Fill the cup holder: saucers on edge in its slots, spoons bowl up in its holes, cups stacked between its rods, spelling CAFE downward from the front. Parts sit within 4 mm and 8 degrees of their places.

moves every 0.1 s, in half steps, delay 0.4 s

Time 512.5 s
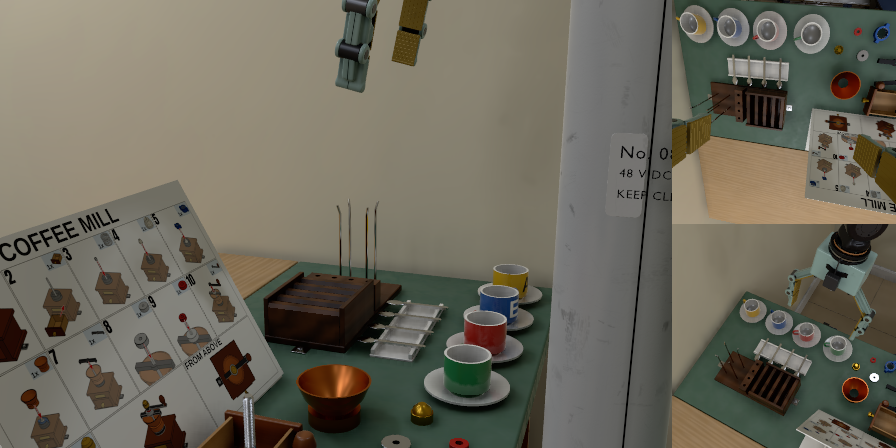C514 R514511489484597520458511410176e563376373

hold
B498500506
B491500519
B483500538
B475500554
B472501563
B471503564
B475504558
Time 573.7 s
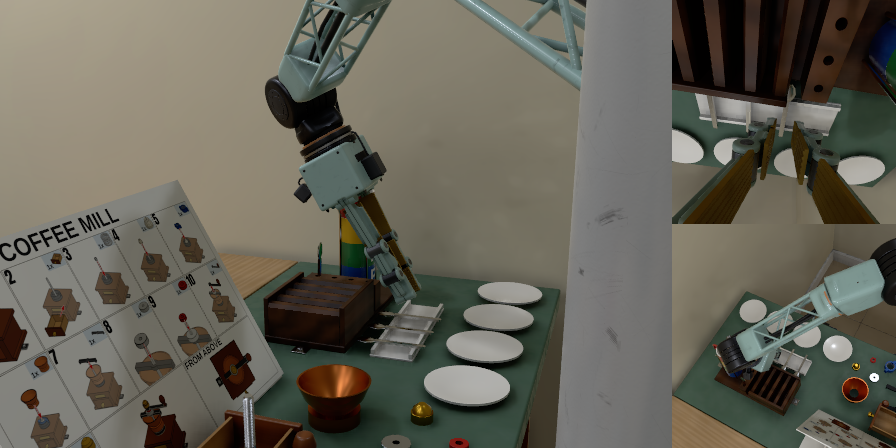C514 R527595533547587484534500594023e523469447

R502502500
R500520500
R500536500
R500536500
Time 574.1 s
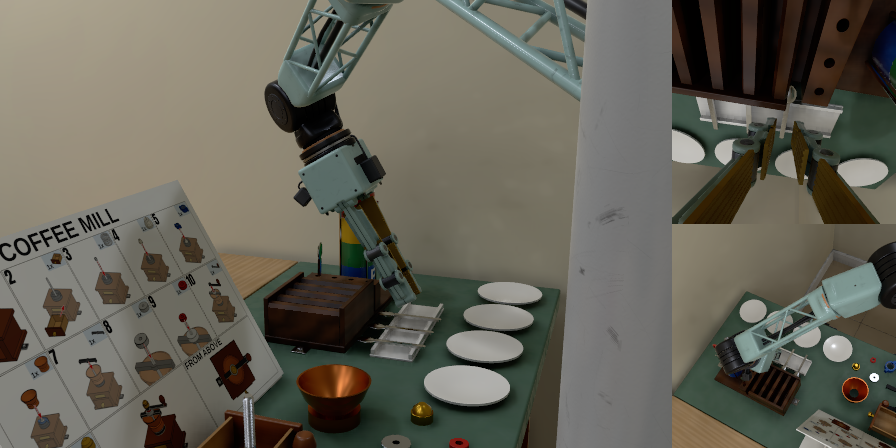C514 R527595533547586483534500594023e522470448

R500526500
R500512500
hold
R500500500
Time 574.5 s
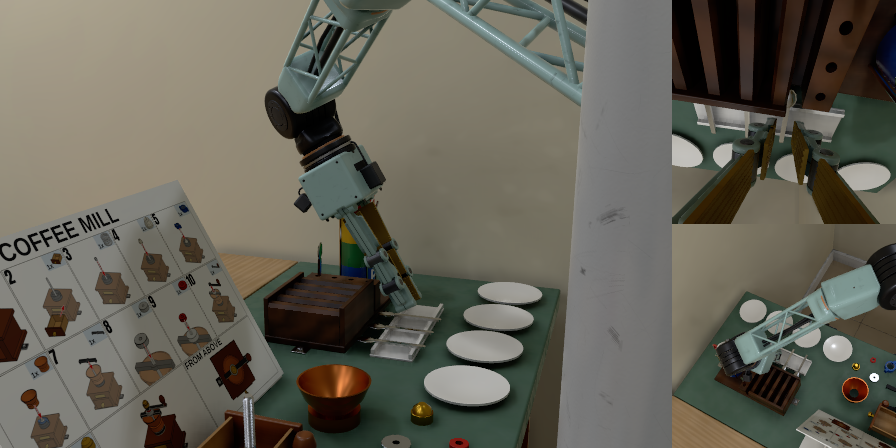C514 R527600533547586483534500594023e522473449

R500500500500500502477
hold
R500500500500500500500
hold
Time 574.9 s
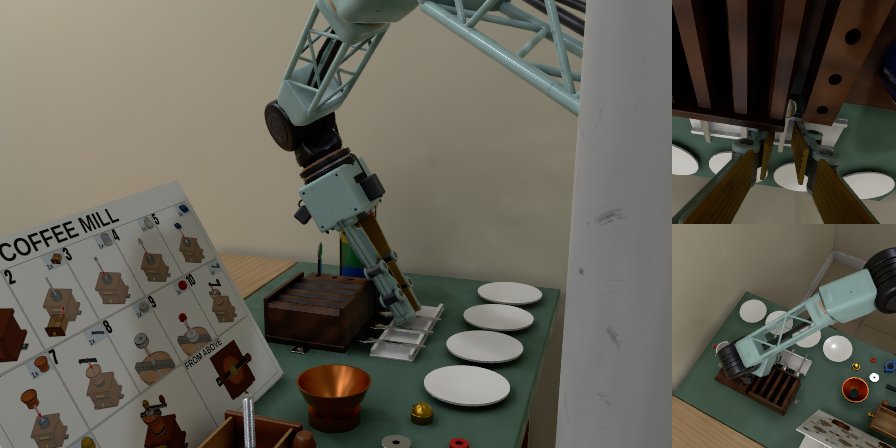C514 R527602533547586483534500594023e522474449

hold
hold
hold
hold
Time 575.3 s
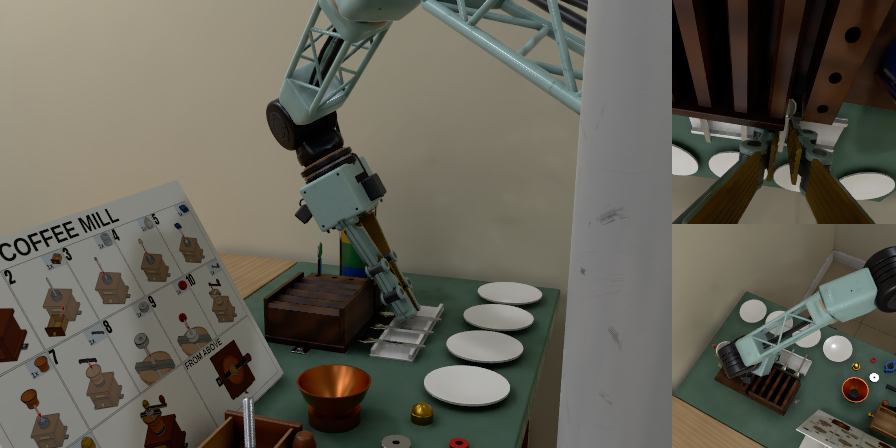C514 R527602533547587483534500594006e522474449

R506472499512498499500
R512446499524494498500
R512434499534492500500
R508450503539490504500
R504462504537488508500
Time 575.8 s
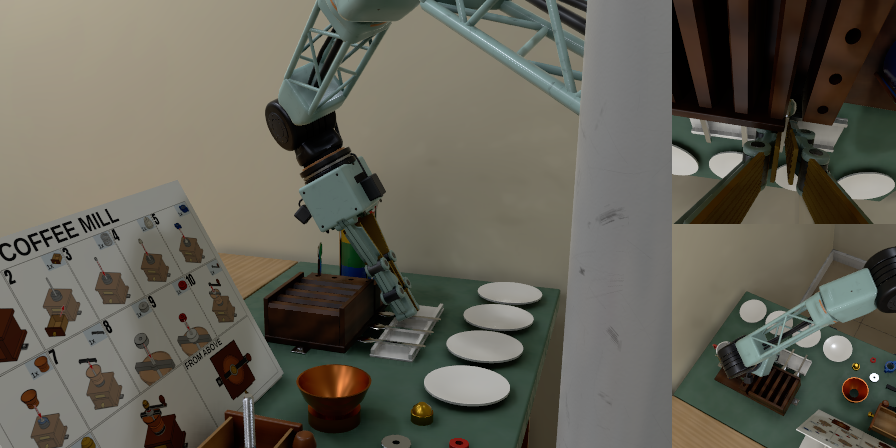C514 R527601533548587485534498594006e522471448

R500464502535488512500
R500468504534490519500
R500472504533490523500
R500476504529490527500
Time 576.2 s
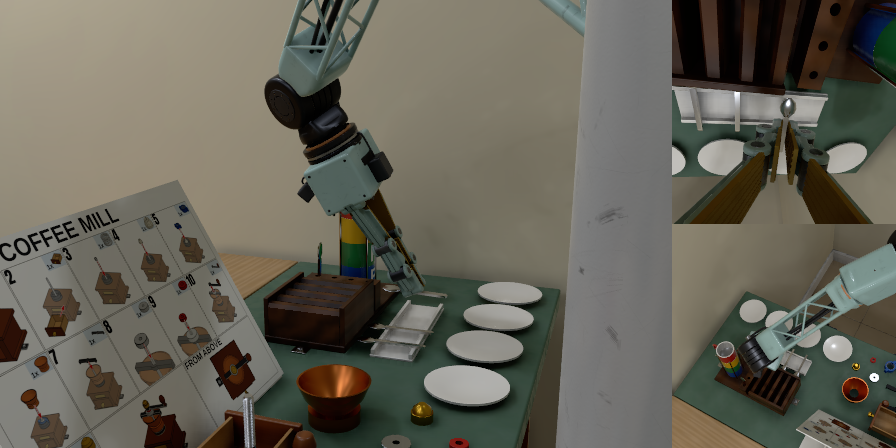C514 R530591534547588511528474592006e524446436

R500476504525490532500
R499478506522492534500
R497480506518492536500
R493482509516494539500
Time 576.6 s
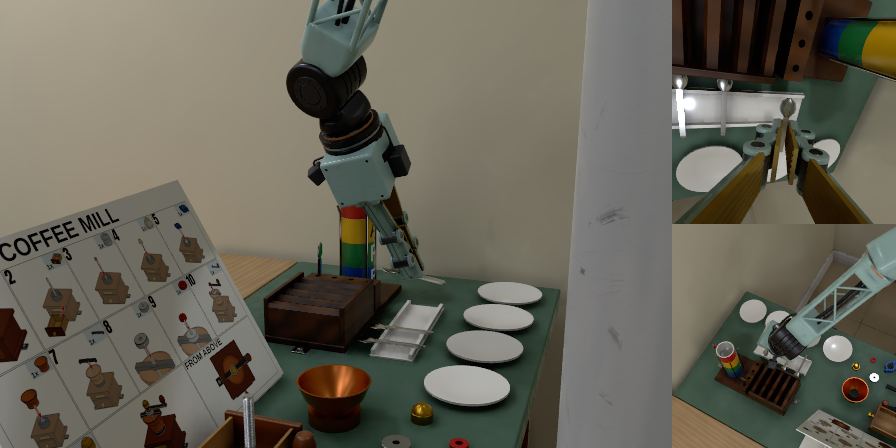C514 R529585534533588535526456586006e530429425

R491482511514494539500
R491486509510494537500
R491490509507494533500
R489492509505494532500
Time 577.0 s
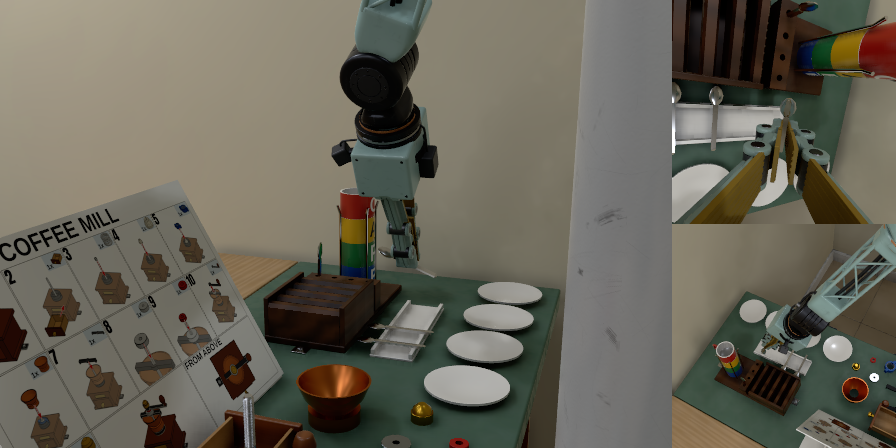C514 R528581536510587549533451580006e541419420

R483492514505494534500
R479494514504492540500
R475496515500490542500
R472494519500488542500
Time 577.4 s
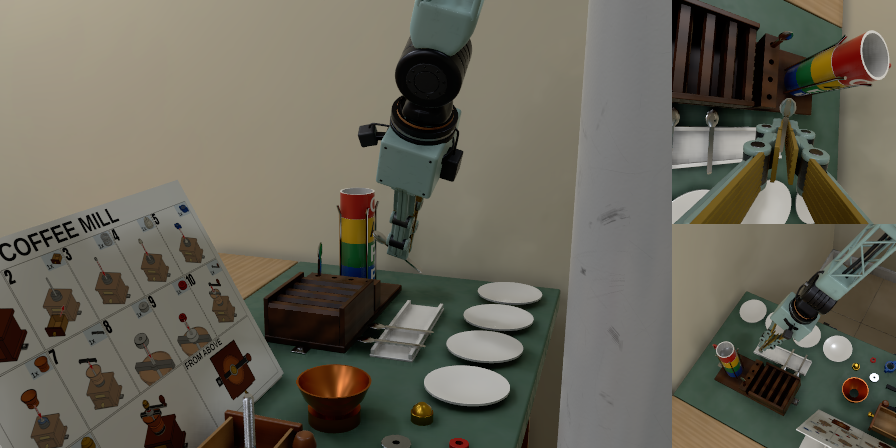C514 R525578538489583554542454579006e550416419

R468496521498488542500
R466494526498488542500
R462496526496484543500
R462498526496482541500
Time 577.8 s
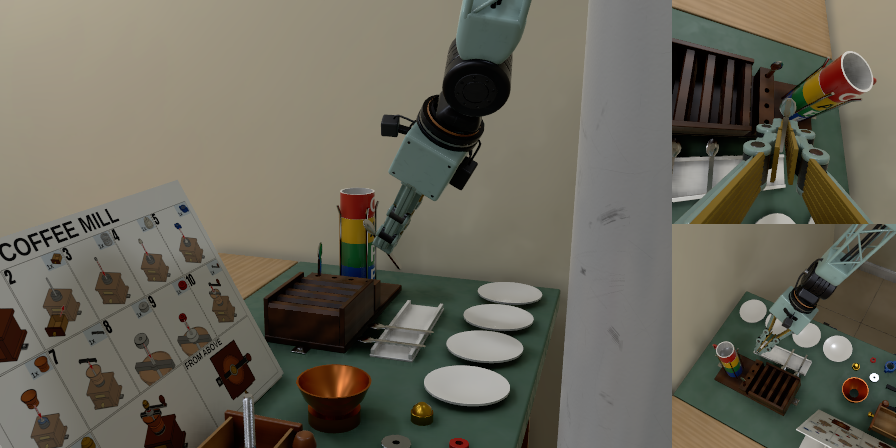C514 R520576540465577554548466581006e558418423

R462498526496482539500
R464500526494482539500
R470510523494482535500
R480522518493484529500
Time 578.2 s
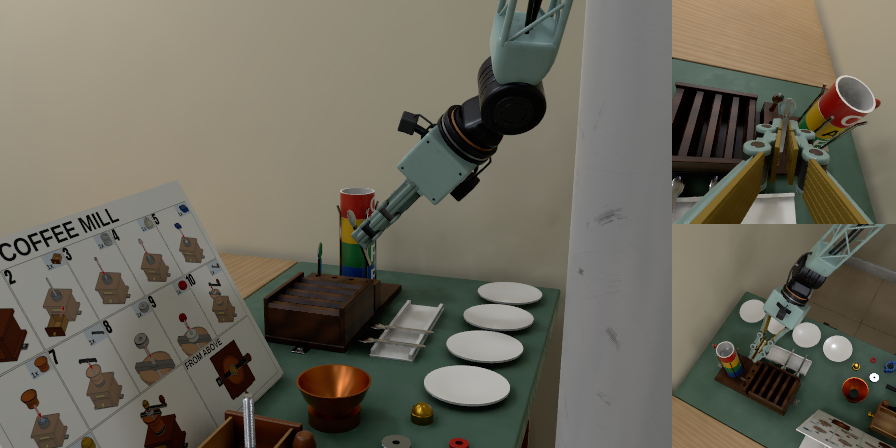C514 R512575544441566547548482586006e566427431

R491526513496490521500
R499522508497494512500
hold
hold
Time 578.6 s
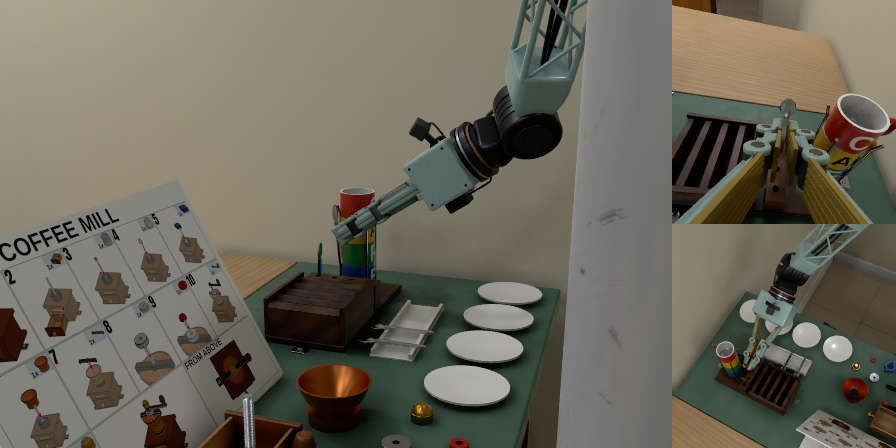C514 R505577548423554535539497592006e571441442

R500500502
hold
hold
hold
